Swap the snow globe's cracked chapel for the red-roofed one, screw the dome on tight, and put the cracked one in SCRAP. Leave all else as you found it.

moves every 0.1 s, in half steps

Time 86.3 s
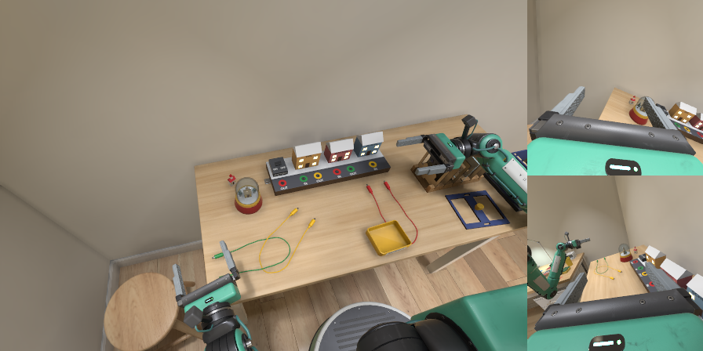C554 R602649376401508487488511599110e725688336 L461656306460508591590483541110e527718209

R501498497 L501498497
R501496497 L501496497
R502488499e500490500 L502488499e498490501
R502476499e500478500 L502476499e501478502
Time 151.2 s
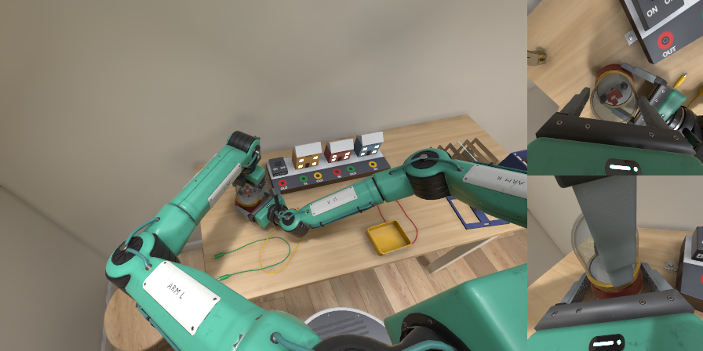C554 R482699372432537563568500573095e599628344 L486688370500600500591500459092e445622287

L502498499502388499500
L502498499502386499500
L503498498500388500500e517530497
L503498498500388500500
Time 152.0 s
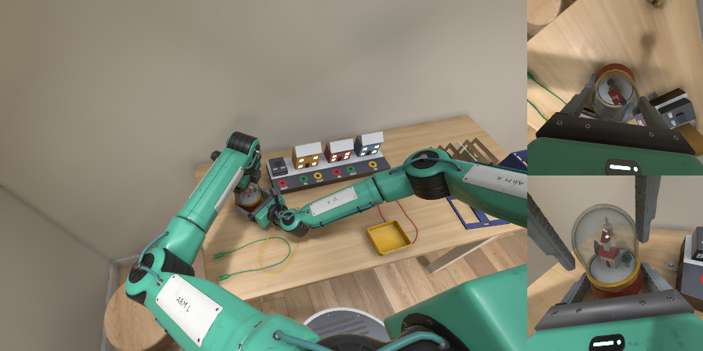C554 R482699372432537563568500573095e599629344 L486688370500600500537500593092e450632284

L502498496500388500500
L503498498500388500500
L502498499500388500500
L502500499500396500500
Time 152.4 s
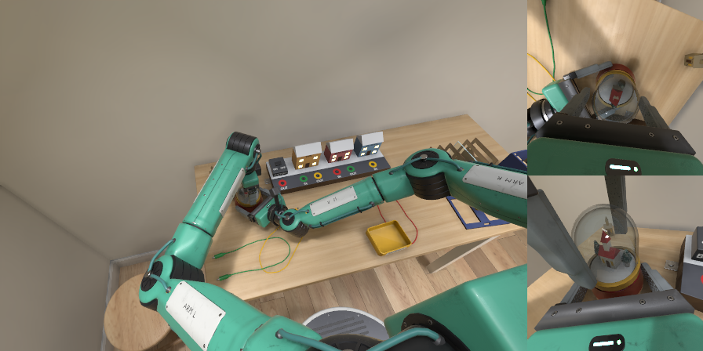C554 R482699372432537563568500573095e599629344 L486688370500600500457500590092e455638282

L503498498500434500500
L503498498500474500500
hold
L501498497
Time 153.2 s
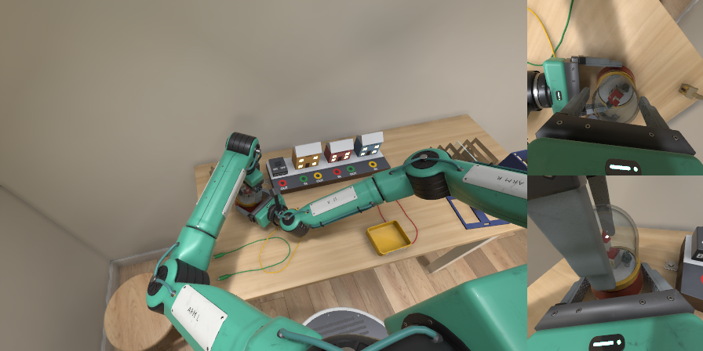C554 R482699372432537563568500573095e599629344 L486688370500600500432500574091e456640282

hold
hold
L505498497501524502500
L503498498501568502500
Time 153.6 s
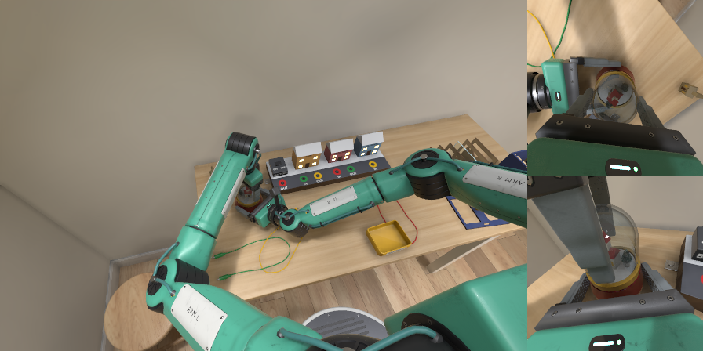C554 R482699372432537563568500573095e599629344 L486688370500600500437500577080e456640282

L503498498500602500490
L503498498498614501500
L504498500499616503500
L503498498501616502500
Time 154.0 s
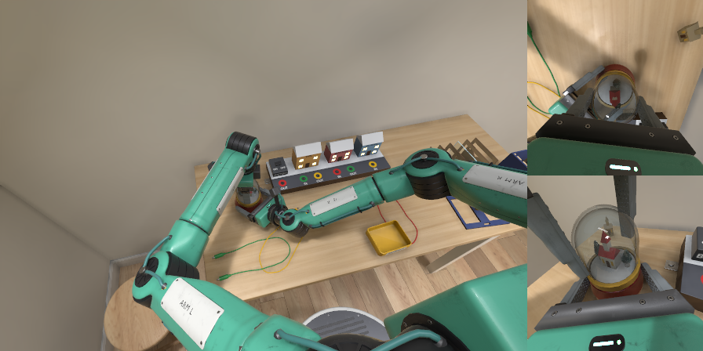C554 R482699372432537563568500574095e599629344 L486689370500600500509500600080e451634283

L503498498501616502500
L503498498501616502500
L503498498500614500500
L503498498500616500500
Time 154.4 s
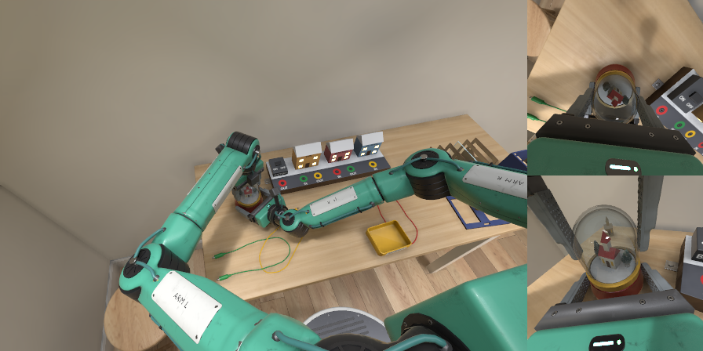C554 R482699372432537563568500574095e599629344 L486689370500600500580500560080e448628285

L503498498500614500500
L505498497501614502500
L503498498500614500500
L503498498500614500500
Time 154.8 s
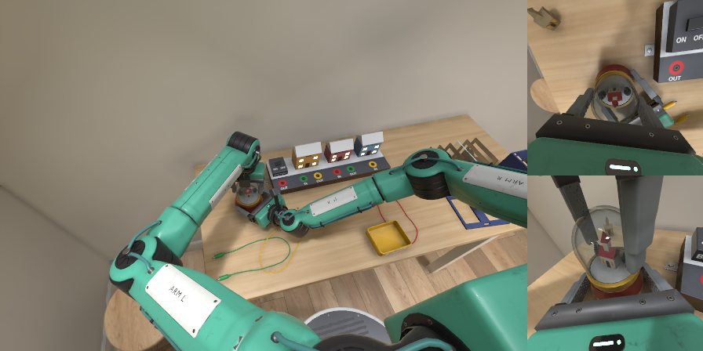C554 R482699372432537563568500574095e599629344 L486689370500600500598500482080e446623286

L503496498500614500500
L503496498500614500500
L503496498500604500500
L503496498500588500500
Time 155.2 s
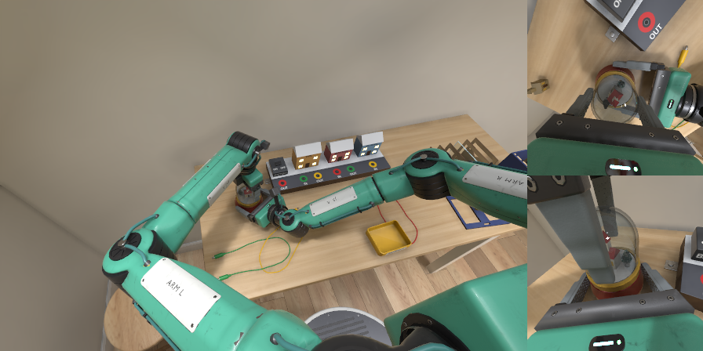C554 R482699372432538563568500573095e599629344 L486689370500600500556500417080e444619288

L502496499500570500500
L502496499500558500500
L503496498500544500500
L503496498501526502500
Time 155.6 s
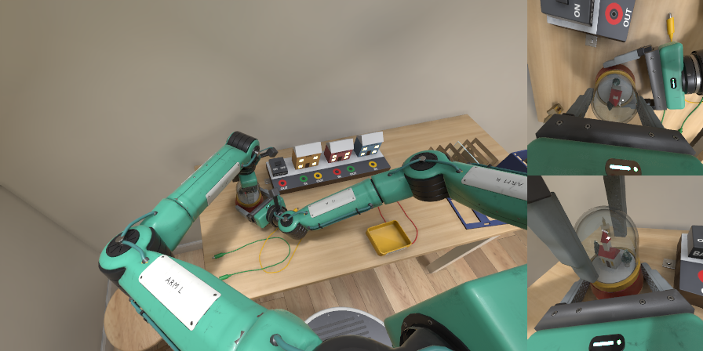C554 R483699372435538566572500570095e598629343 L486689370500600499524499403079e444617288

hold
hold
R498498497500486500515 L503496498500514500513
hold
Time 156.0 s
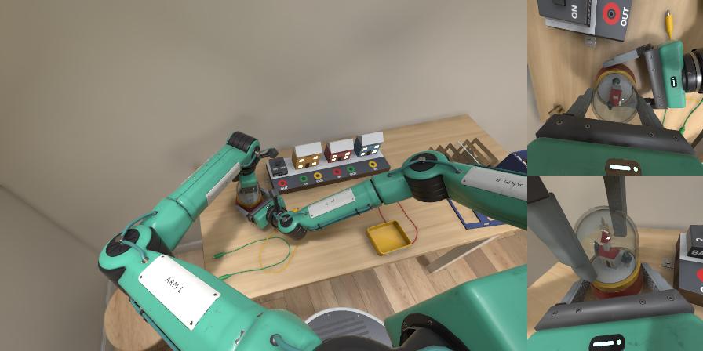C554 R483699372436538567572500569095e598629343 L486689370500600500522500402079e444617288

hold
hold
R502496499
hold
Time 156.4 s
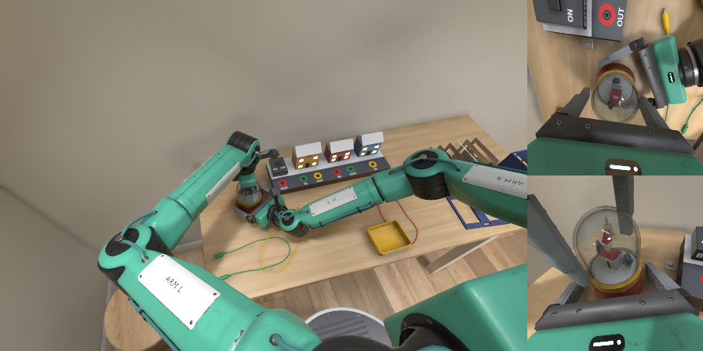C554 R482699372432538563568500573110e599629344 L486689370500600500517500401092e444617288

hold
hold
R511486491 L502482499
R524464478 L502452499
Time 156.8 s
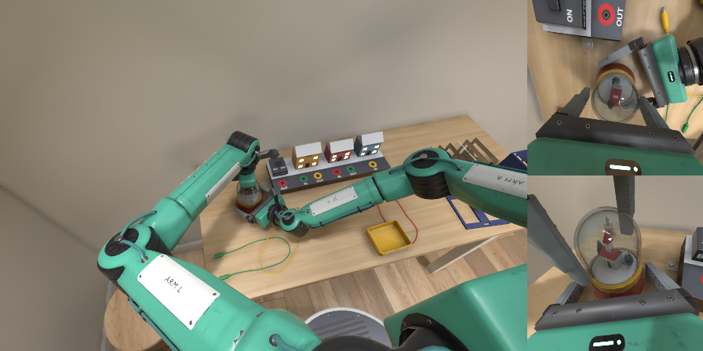C554 R483698371432538563568500574110e599628345 L486688370500600499516499401092e443616288

R539442468 L502422499502498499500
R554428462 L499402498502498496500
R569428464500498500500e561456549 L490392504503494489500
R584438476500496500500e573454549 L479396508503490482500
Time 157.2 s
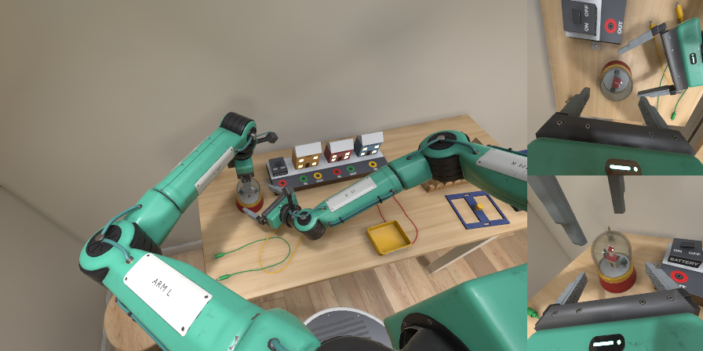C554 R493685364431538562567500574110e610621354 L485669370504600501518501402092e439609287

R593450494500494500500e585456546 L468422513504486476500
R599460504499492498500e595458542 L461454517506482472500
R604462508499490498500e600456536 L456484520509480469500
R601466507499490498500e602456528 L458506519511482469500
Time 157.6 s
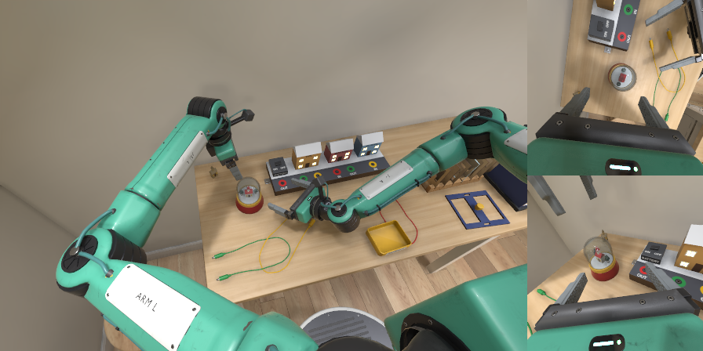C554 R513677364428539558563500578110e629612363 L477659374523597507530500405092e435606282

R604466508500490500500e605454521 L455520519513480468500
R604466508500490500500 L455532519514480470500
R605466510499492498500 L454540521514480470500
R605466510499492498500 L455546523515480472500
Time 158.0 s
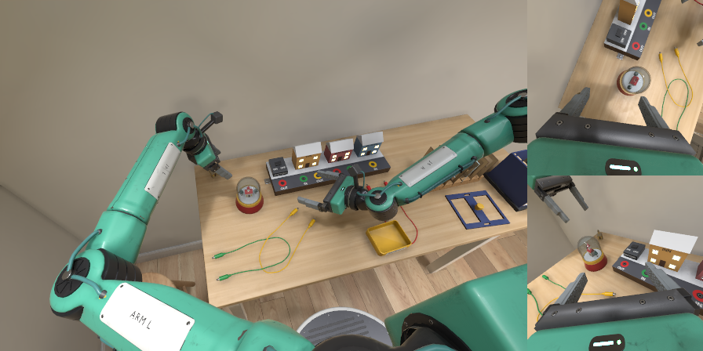C554 R535670366425540553558500582110e652602366 L467665379542589520543500410092e434611275

R604468508499490498500 L455550523515480472500
R604468508499490498500e613448484 L453552522518482472500
R601466507499492498500e610448476 L454552524519482474500
R601466507499492498500 L453554522519480474500
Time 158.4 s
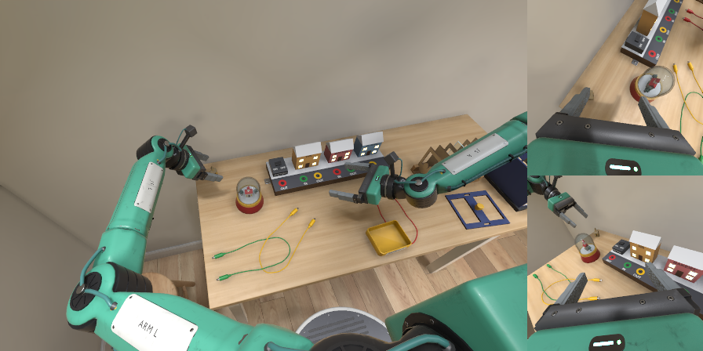C554 R556663368422542548552500585110e676592363 L457676384555575536555500417092e437620272

R604466508499490498500e628472444 L453554522519480474500
R604466508499490498500e632474432 L453554522522480475500
R604466508500492500500e620472425 L458546519520482478500
R600468508500492500500 L465538515517484482500
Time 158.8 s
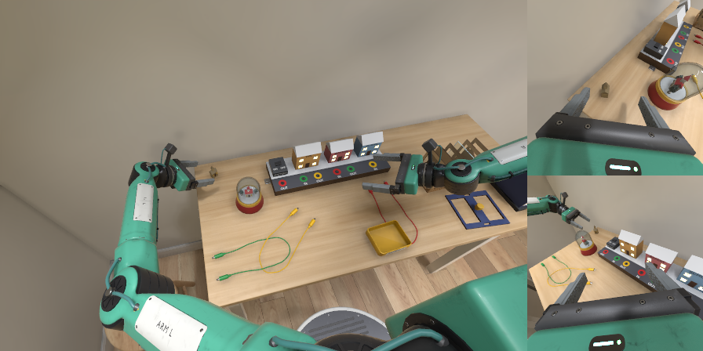C554 R578656370420543542546500589110e702585350 L447687389561558554566500425092e444629275

R591470507499492498500 L476526510513490490500
R574476506499492498500 L492512503505496497500
R549482503 L498498501
hold
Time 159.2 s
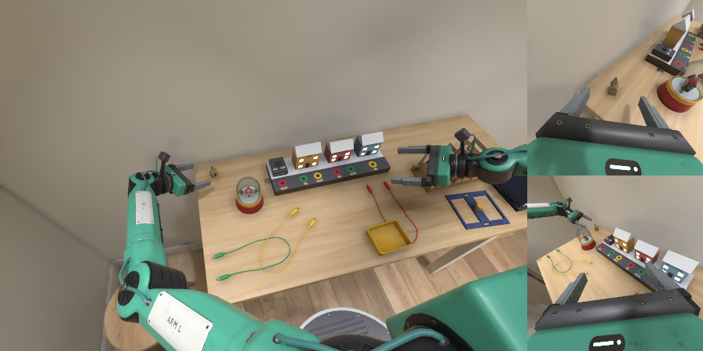C554 R594651371418544538542500591110e718580335 L443691390561552560570500428092e447632278

hold
hold
hold
R503498498
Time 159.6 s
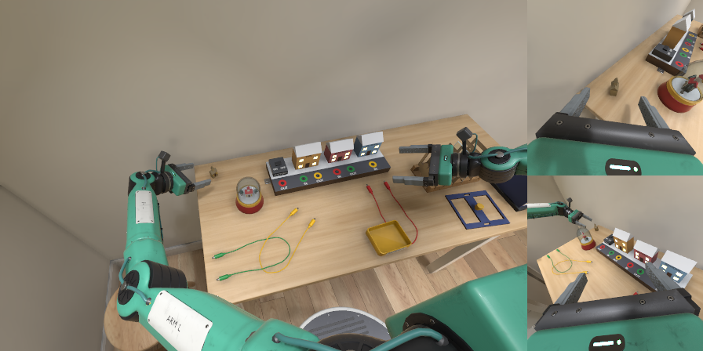C554 R594651372418544538542500591110e718580335 L443691391561552559570500428092e447632278

hold
L501498494
R499498498
hold
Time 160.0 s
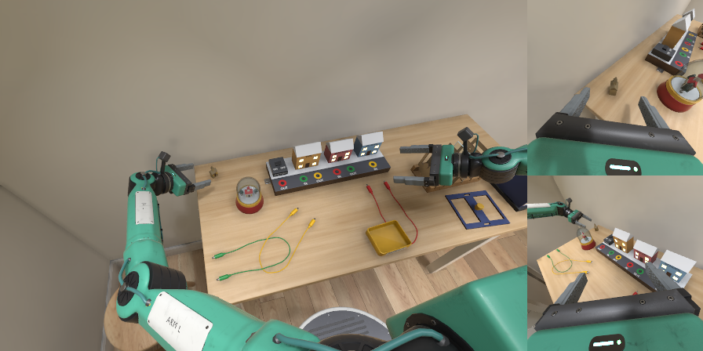C554 R594651372418544538542500591110e718580334 L443691390561552559570500428092e447632278

hold
hold
L517512513500500500460
L532526529500500500460
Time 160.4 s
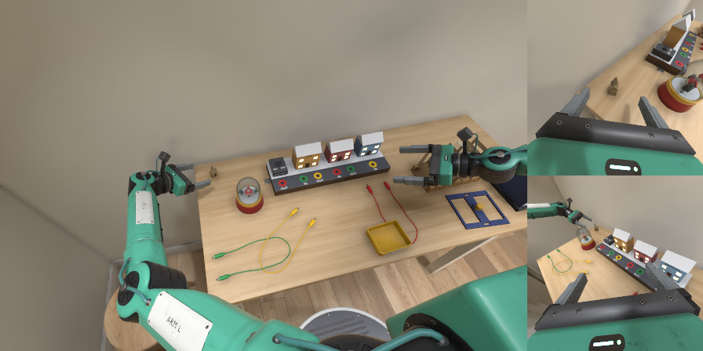C554 R594651371418544538542500591110e718580334 L444692391561552560570500428092e448632279

L545538542500502500460
L545538542500500500479
L541530536
L528520522
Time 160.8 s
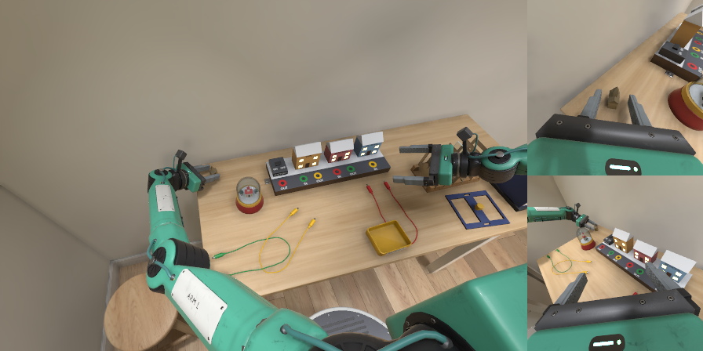C554 R594651372418544538542500591110e718580334 L453700400562552559569500428050e457634291

L514508510
L506502501
hold
hold
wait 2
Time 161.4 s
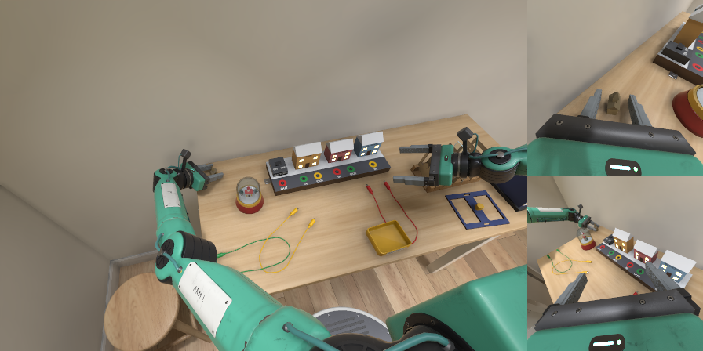C554 R594651372418544538542500591110e718580334 L455702402561552559569500428050e460634294

L501496497500500500462
hold
L502496496
hold
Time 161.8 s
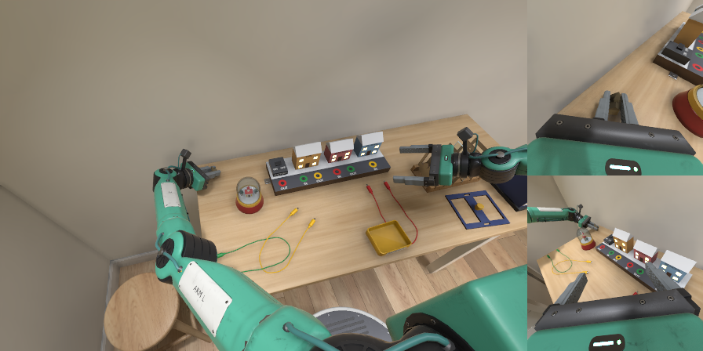C554 R594651372418544538542500591110e718580334 L455702402561552559569500428019e460634294

hold
L501498497500500500492
L501480497
L501450497
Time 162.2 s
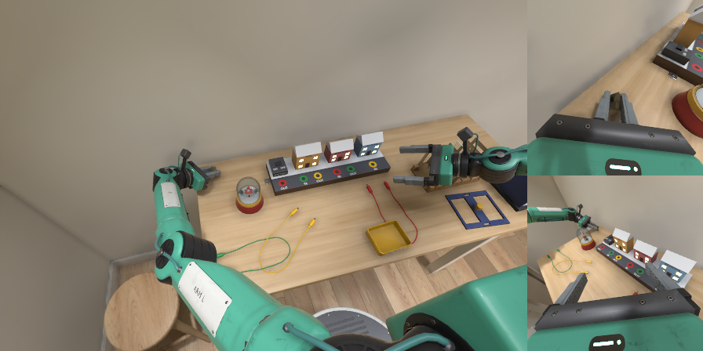C554 R594651372418544538542500591110e718580334 L455700402561552559569500428019e459634293

L501420494
L506400491502502499500
L517392489
L528392485
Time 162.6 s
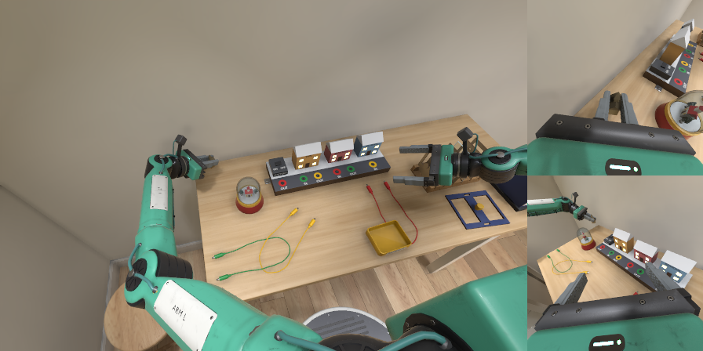C554 R594651371418544538542500591110e718580334 L456682401562552559569500428019e448630282

L546398479500504500500
L561410469500506500500
L578428463500506500500
L591450457502506499500
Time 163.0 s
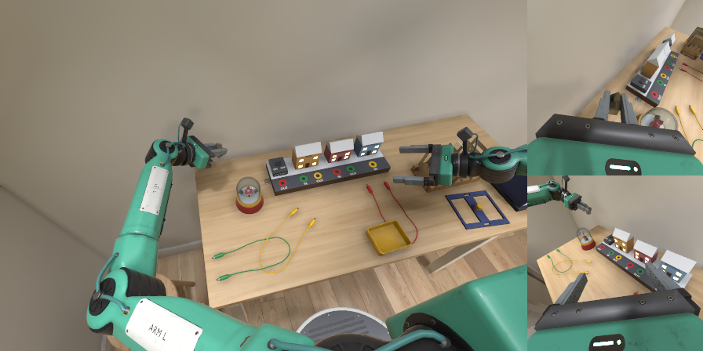C554 R594651372418544538542500591110e718580334 L468664395563553557567500426019e439625271

L599472455502508499500
L602490453500508500500
L602506453500508500500
L602516453500508500500
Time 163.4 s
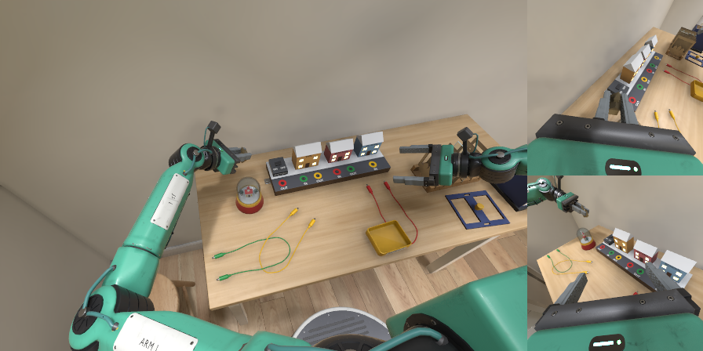C554 R594651372418544538542500591110e718580334 L489661386566552554564501423019e437625264

L602522453500508500500
L600524452500506500500
L600526452499506498500
L602526453500508500500
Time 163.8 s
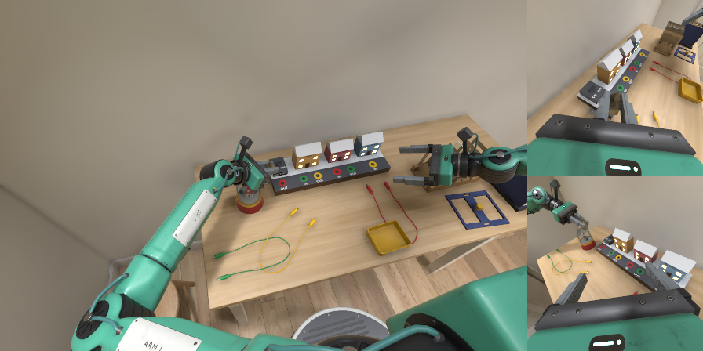C554 R594651372418544538542500591110e718580334 L510666376568552551560500420019e438628262

L601524454500508500500
L601524454500508500500
L598526453500506500500
L600526452500506500500
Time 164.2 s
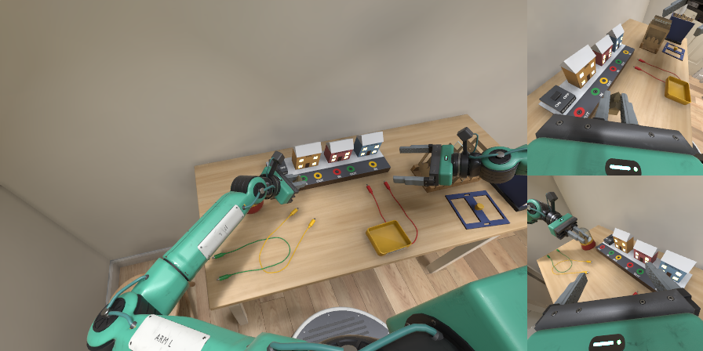C554 R594651372418544538542500591110e718580334 L532671366571552548555500417019e441632263

L601526451500508500500
L602526453500508500500
L600526452500506500500
L601526451500506500500
